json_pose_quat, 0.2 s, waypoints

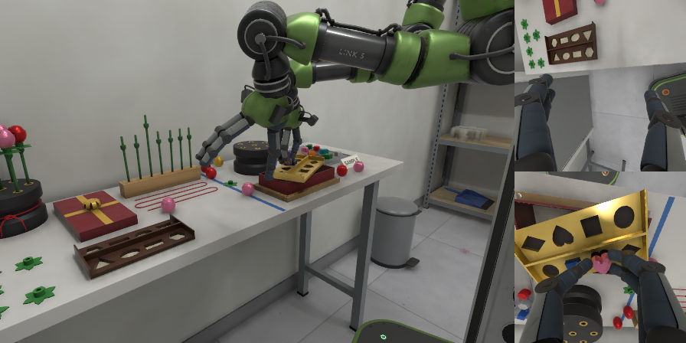R 448 26 88, 0 4 -100, 8 100 4, 21, tips 0 -19 145, 12 19 147, -12 19 146. L 390 352 161, 38 23 -90, -41 -83 -38, 126, tips 0 75 145, 12 -74 147, -12 -74 147. Base. Camera 63 819 334, 50 -81 -31, -85 -52 -1
{"right": {"position": [0.448, 0.026, 0.088], "rotation": [0.001, 0.042, 0.999, 0.018], "gripper": 0.021, "thumb": [0.000, -0.019, 0.145], "index": [0.012, 0.019, 0.147], "middle": [-0.012, 0.019, 0.146]}, "left": {"position": [0.390, 0.352, 0.161], "rotation": [0.162, -0.942, 0.246, -0.160], "gripper": 0.126, "thumb": [0.000, 0.075, 0.145], "index": [0.012, -0.074, 0.147], "middle": [-0.012, -0.074, 0.147]}, "base": [0.000, 0.000, 0.000]}

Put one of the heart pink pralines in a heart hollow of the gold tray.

{"right": {"position": [0.449, 0.025, 0.076], "rotation": [-0.007, 0.056, 0.998, 0.014], "gripper": 0.007, "thumb": [0.000, -0.014, 0.143], "index": [0.012, 0.015, 0.145], "middle": [-0.012, 0.014, 0.145]}}
